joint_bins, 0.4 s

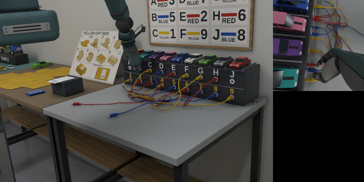R joints -35 67 82 17 141, 579 369 110, 33 68 -65, -9 -67 -74, 10, tips 13 30 124, 15 67 125, 7 43 65. Torso joints 809. Base. Camera -28 -909 407, 41 87 -28, 89 -44 -7

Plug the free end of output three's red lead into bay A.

127 110 183 79 55 31 129 129 129 128 127 129 128 129 130 128 128 128 128
